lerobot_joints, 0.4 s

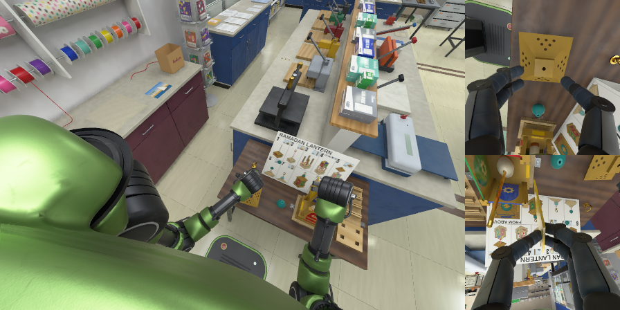R joints -11 -5 133 -34 -98 -97, 491 -191 289, 44 20 -88, -25 96 9, 0, tips 0 -8 144, 12 6 146, -12 6 146. L joints -28 -9 112 -23 -70 -143, 434 82 121, 0 0 -100, 99 13 0, 57, tips 0 37 145, 12 -36 146, -12 -36 146. Torso joints 741. Base. Camera 96 30 934, 50 24 -83, 43 -90 0
{"right_j1.pos": -10.5, "right_j2.pos": -4.5, "right_j3.pos": 133.4, "right_j4.pos": -34.0, "right_j5.pos": -98.3, "right_j6.pos": -96.7, "right_grip.pos": 0, "right_thumb_x.pos": 0.0, "right_thumb_y.pos": -7.7, "right_thumb_z.pos": 144.3, "right_index_x.pos": 11.5, "right_index_y.pos": 6.4, "right_index_z.pos": 145.6, "right_middle_x.pos": -11.5, "right_middle_y.pos": 5.7, "right_middle_z.pos": 146.4, "left_j1.pos": -27.7, "left_j2.pos": -9.2, "left_j3.pos": 111.9, "left_j4.pos": -23.3, "left_j5.pos": -70.1, "left_j6.pos": -143.3, "left_grip.pos": 45, "left_thumb_x.pos": 0.0, "left_thumb_y.pos": 37.4, "left_thumb_z.pos": 144.9, "left_index_x.pos": 11.5, "left_index_y.pos": -36.4, "left_index_z.pos": 146.5, "left_middle_x.pos": -11.5, "left_middle_y.pos": -36.3, "left_middle_z.pos": 146.4, "t1.pos": 740.9, "forward.pos": 0.0, "left.pos": 0.0, "turn_left.pos": 0.0}

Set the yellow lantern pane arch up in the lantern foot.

{"right_j1.pos": -10.6, "right_j2.pos": -7.4, "right_j3.pos": 134.0, "right_j4.pos": -39.5, "right_j5.pos": -102.4, "right_j6.pos": -87.6, "right_grip.pos": 0, "right_thumb_x.pos": 0.0, "right_thumb_y.pos": 15.1, "right_thumb_z.pos": 131.6, "right_index_x.pos": 11.5, "right_index_y.pos": -12.5, "right_index_z.pos": 135.6, "right_middle_x.pos": -11.5, "right_middle_y.pos": -16.5, "right_middle_z.pos": 134.1, "left_j1.pos": -27.6, "left_j2.pos": -9.2, "left_j3.pos": 112.0, "left_j4.pos": -23.2, "left_j5.pos": -70.1, "left_j6.pos": -143.4, "left_grip.pos": 45, "left_thumb_x.pos": 0.0, "left_thumb_y.pos": 36.8, "left_thumb_z.pos": 145.0, "left_index_x.pos": 11.5, "left_index_y.pos": -36.0, "left_index_z.pos": 146.5, "left_middle_x.pos": -11.5, "left_middle_y.pos": -36.3, "left_middle_z.pos": 146.5, "t1.pos": 740.9, "forward.pos": 0.0, "left.pos": 0.0, "turn_left.pos": 0.0}
